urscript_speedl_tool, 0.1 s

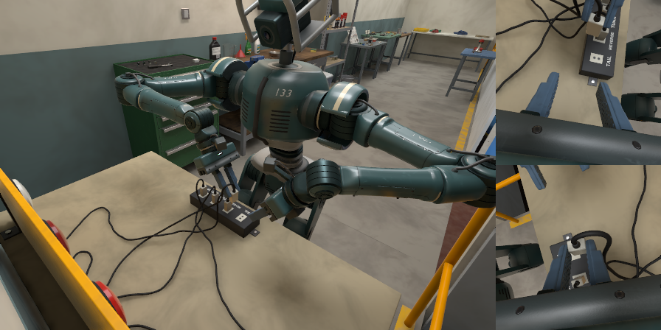R -26 452 585, 43 83 -35, -71 8 -69, 21. L 53 450 507, -50 76 41, 64 0 77, 50. Base. Camera 611, 2 53 85, 100 -4 0

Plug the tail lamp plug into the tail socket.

speedl(in_tool([-0.097, -0.080, 0.123, -0.05, 0.26, -0.45]), a=5) # right
rq_move(255) # right
speedl(in_tool([0.000, 0.000, 0.000, 0.00, 0.00, 0.00]), a=5) # left
rq_move(139) # left
set_base([0.000, 0.000, 0.00])
